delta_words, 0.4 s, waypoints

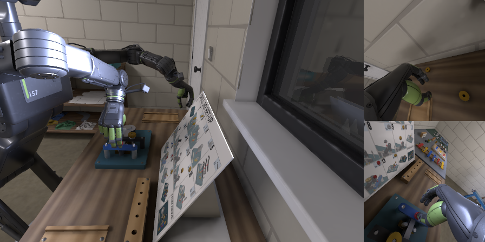R -201 377 603, 0 100 0, 5 0 -100, 26, tips 14 26 124, 24 67 125, 6 67 125, -10 41 66, -21 39 59. L 34 354 939, 1 100 0, -84 0 -54, 26, tips 15 -26 124, 24 -68 126, 7 -68 126, -10 -40 66, -21 -39 59. Base. Camera 478, 2 43 90, 100 -6 0

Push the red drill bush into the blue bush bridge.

R left 1 down 16 near 2 tipleft 1 close 1t501501500i500500500m500500500r500500500l500500500 L right 1 near 1 tipaway 0 open 1t500500500i500499500m500499500r500500500l499500500 B500500500
